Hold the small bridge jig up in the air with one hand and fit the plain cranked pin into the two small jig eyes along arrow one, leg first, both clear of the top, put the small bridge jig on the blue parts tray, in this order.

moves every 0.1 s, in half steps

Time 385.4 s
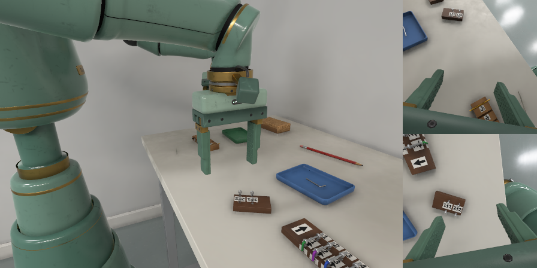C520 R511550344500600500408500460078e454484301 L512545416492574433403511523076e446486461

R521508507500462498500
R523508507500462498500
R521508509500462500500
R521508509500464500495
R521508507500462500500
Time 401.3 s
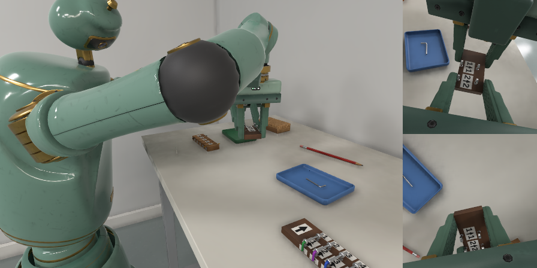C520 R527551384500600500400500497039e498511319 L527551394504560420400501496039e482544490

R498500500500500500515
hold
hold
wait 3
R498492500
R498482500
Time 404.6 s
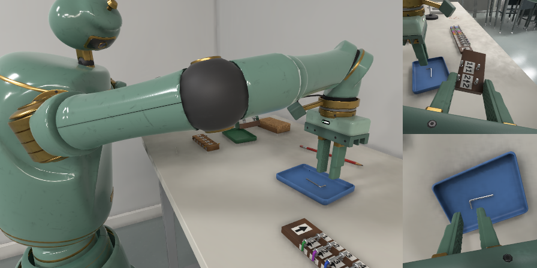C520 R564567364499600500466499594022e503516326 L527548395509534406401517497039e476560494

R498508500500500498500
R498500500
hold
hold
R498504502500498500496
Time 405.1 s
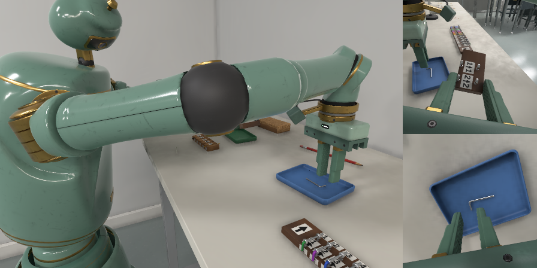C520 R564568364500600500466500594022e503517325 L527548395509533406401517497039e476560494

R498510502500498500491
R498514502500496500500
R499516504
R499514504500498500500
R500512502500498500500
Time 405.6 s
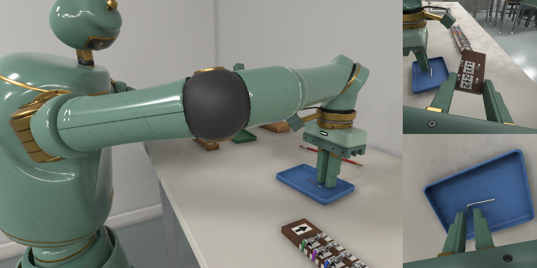C520 R564573364500600500464500593013e503519325 L527548395509534406401517497039e476560494

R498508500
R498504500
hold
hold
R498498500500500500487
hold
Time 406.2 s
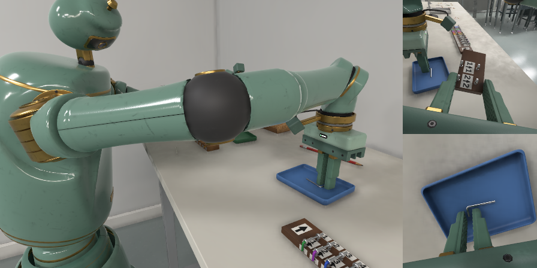C520 R564574364500600500463500593002e503520325 L527548395509533406401517497039e476560494

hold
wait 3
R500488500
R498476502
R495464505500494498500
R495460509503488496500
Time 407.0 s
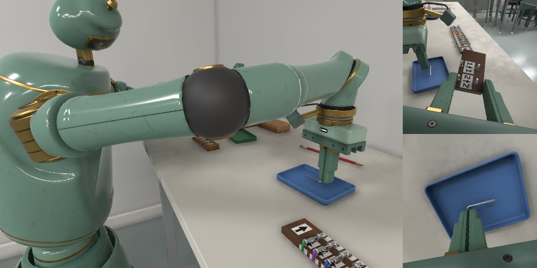C520 R563570365500600500462500592002e503518325 L527548395509533406401517497039e476560494

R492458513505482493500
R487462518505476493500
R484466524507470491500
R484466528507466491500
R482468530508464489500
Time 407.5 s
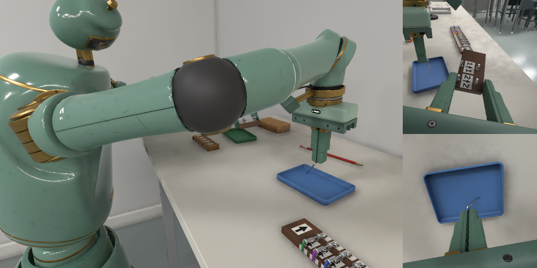C520 R561560370507600506442499581001e501515322 L527548395509533406401517497039e476560494

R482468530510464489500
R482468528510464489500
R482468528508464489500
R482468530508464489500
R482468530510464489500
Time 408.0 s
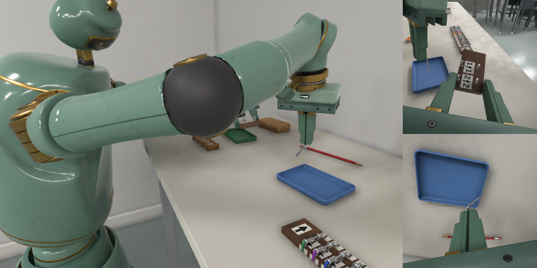C520 R556552378514598517418502558001e499515318 L527548395509533406401517497039e476560494

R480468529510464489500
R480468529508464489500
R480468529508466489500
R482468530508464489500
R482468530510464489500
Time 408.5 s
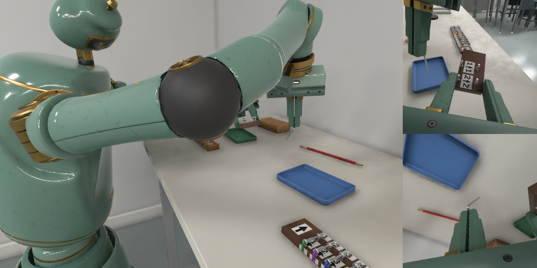C520 R552544385517594529405508529001e498515317 L527548395509533406401517497039e476560494

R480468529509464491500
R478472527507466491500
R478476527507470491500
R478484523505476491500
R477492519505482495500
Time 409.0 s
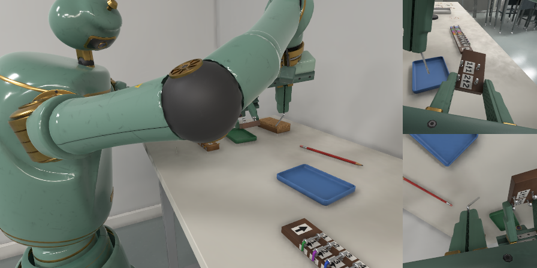C520 R546537392515591539401516502001e499516317 L527548395509533406401517497039e476560494

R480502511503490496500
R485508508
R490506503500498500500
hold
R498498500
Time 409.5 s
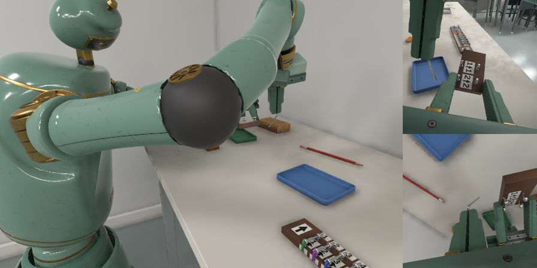C520 R543539394514590541402517497001e499518316 L527548395509533406401517497039e476560494

hold
hold
hold
R513504480492500503500
R528512458483500506500
R541522437475498508500
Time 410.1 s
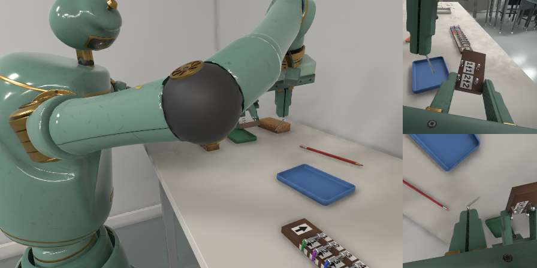C520 R547540388511593534401514495001e499517317 L527548395509534406401517497039e476560494

R543532427470498510500
R535546428468498510500
R524558433468498510500
R517566436469498508500
R512566443473498508500
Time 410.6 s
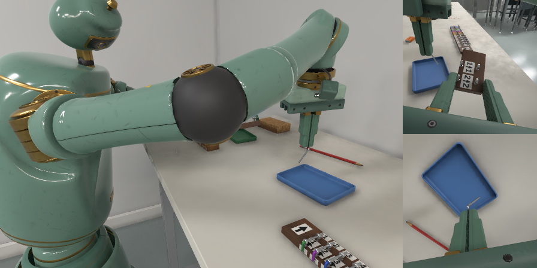C520 R555555371502600508400503491001e501518321 L527548395509534406401517497039e476560494

R508556461479498505500
R503544478488498502500
R501534490494500501500
R505526497
R508520501
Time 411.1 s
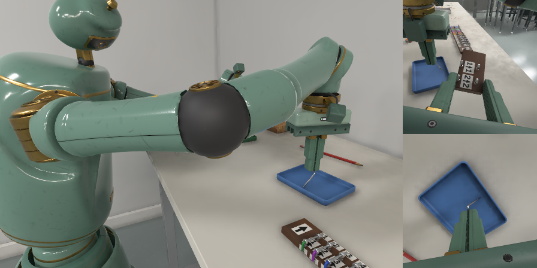C520 R557565366499600500400499490001e502523321 L527548395509534406401517497039e476560494

R512514502
R512512502
R512512502
R510508501
R504504501
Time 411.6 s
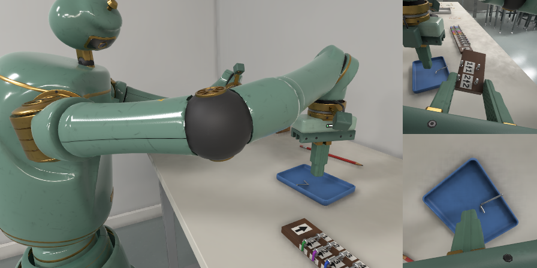C520 R560568367499600500400499490000e503525324 L527548395509534406401517497039e476560494

hold
hold
R494500501500490500514
R487500504500480500500
R483502506500472500500
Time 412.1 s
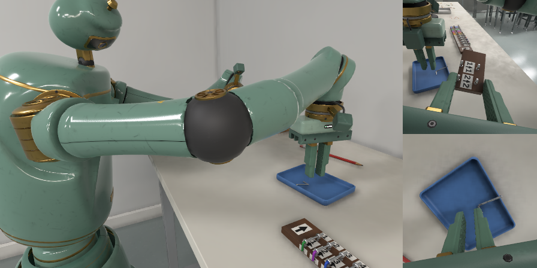C520 R558569367500600500402500481014e503526323 L527548395509533406401517497039e476560494

R481502505500468500500
R479504505500464500500
R479504505502466500500
R483510506502474500500
R489514505500482500500
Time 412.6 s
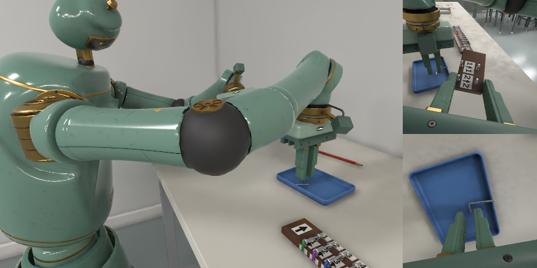C520 R554571369500600500411500455014e502528320 L527548395509533406401517497039e476560494

R494516501
R498514500
R498510500
R498506500
hold
R500502500
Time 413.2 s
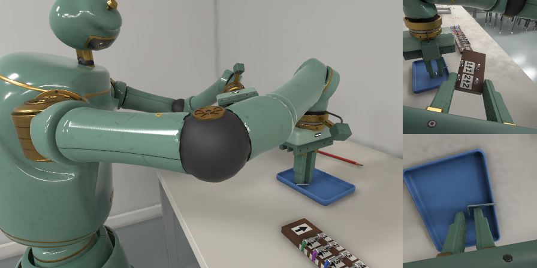C520 R554574369500600500412500453014e502530320 L527547395509533406401517497039e476560494

R500502500500500500486
hold
hold
hold
hold
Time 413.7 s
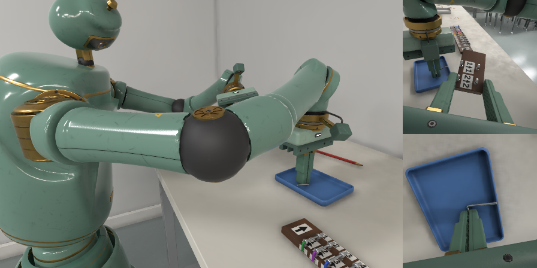C520 R554574369500600500412500453001e502530320 L527548395509533406401517497039e476560494

hold
R498490500
R498476500
R497462506505504497500
R494454513509506495500
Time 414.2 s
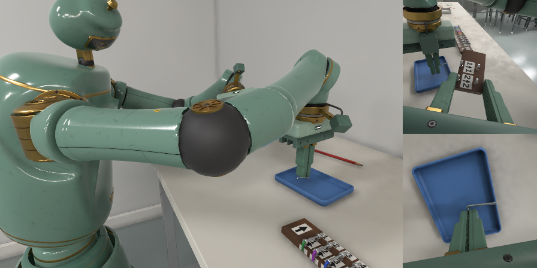C520 R553568370501600502411502455001e502528320 L527547395509533406401517497039e476560494

R491448521513512492500
R490446531518516488500
R487448536522520487500
R484446540526520486500
R484446542526522486500
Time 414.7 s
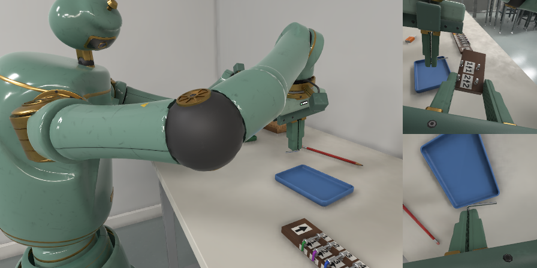C520 R550555378514597519406519471001e499524315 L527548395509533406401517497039e476560494

R484446542527522484500
R486446542527522484500
R486446540527522484500
R484448540526522486500
R482452538524520485500
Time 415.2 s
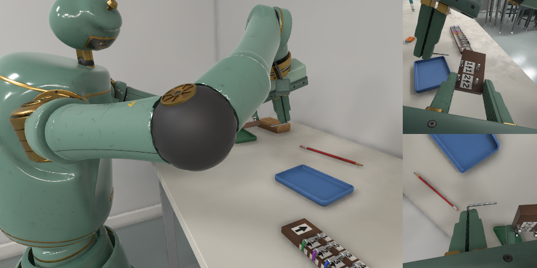C520 R547541389533588535407536497001e497522312 L527548395509533406401517497039e476560494

R483464532520516489500
R484478526515512492500
R485494518509506495500
R486502510505504497500
hold
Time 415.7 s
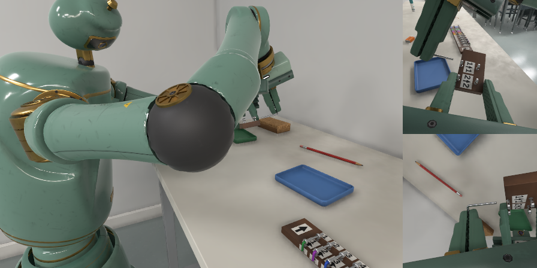C520 R543538394541582540409542509001e496522310 L527548395509533406401517497039e476560494

hold
R498500500
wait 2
R494498501
R491498505500500502500
R489498506
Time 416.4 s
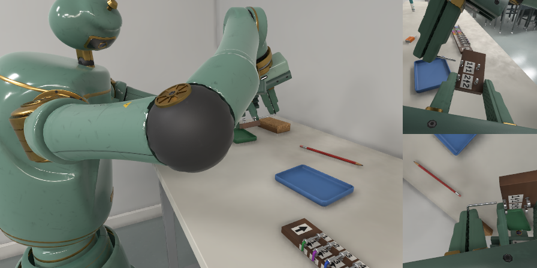C520 R542538395541582540409541509001e496522310 L527548395509534406401517497039e476560494

R489498505500500502500
hold
R496498501
hold
hold
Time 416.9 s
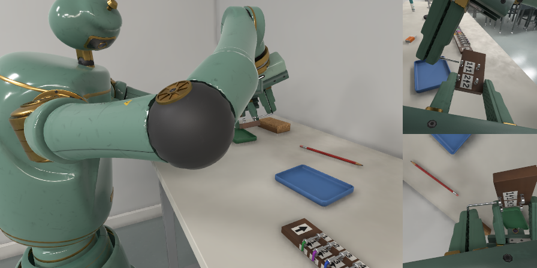C520 R541538395540582540409540509001e496521311 L527548395509534406401517497039e476560494

R498498500502500502500
R496498499
R496498499
R494500501
R492500501
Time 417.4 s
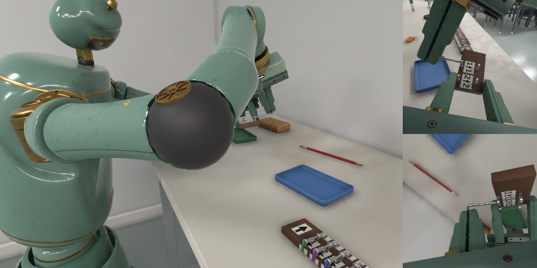C520 R540538395539582541408539509001e496521311 L527548395509533406401517497039e476560494

hold
R494498499
hold
hold
hold
R494500501
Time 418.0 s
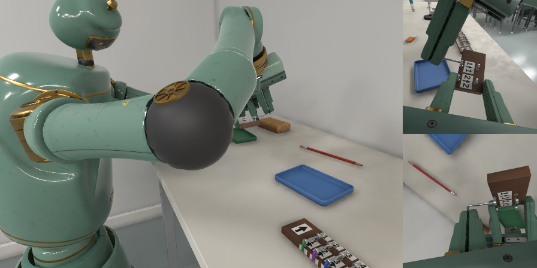C520 R540538395539582541408539509001e496521310 L527547395509533406401517497039e476560494

R488500500
R482502499
R480502499
R480502499
R484500500
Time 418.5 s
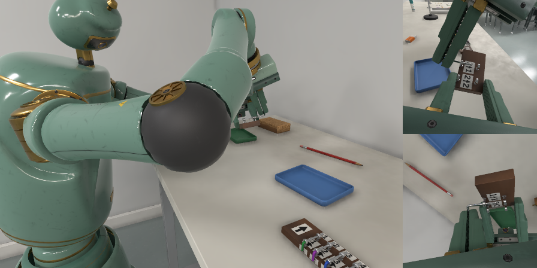C520 R536539395539582541409539509001e495521309 L527548395509533406401517497039e476560494

R490500499500502500500
hold
hold
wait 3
R496498499
R494498499
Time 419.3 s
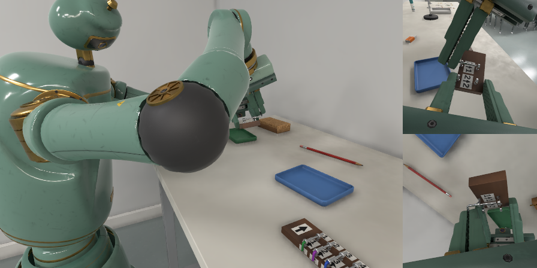C520 R534539395540582540409539510001e494521308 L527548395509533406401517497039e476560494

R494498499
R494500501
hold
R494500499
R496498499
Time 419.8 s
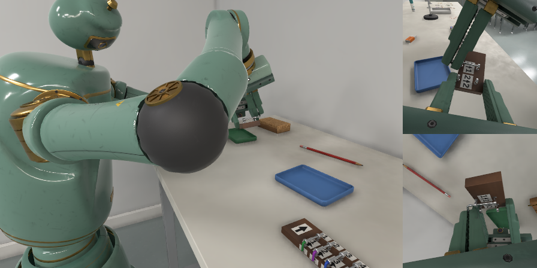C520 R533539395540582540409539510001e494521308 L527548395509533406401517497039e476560494

hold
hold
hold
R496498499
R492500499
R490500501
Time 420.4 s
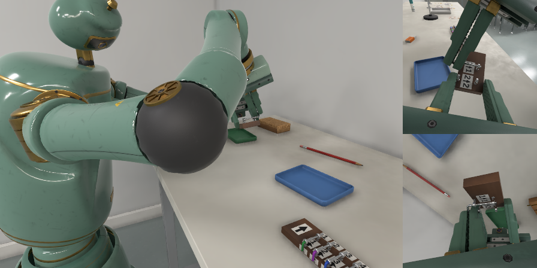C520 R533540395540582540409539510001e494521308 L527548395509533406401517497039e476560494

R490500501
R492500501
R492500499
hold
R496498499
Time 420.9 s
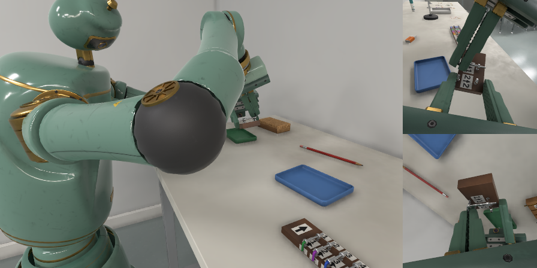C520 R531540395540582540409539510001e494521307 L527547395509533406401517497039e476560494

hold
hold
R498498500500500500512
hold
hold
hold
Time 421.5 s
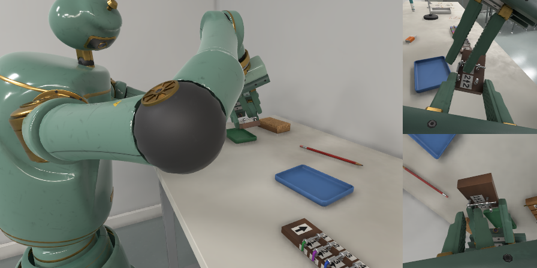C520 R531540395540582540409539510013e494521307 L527548395509534406401517497039e476560494

R498494500
R494488497
R491480493
R487474490
R480472487497500504500 L505502493502496500500
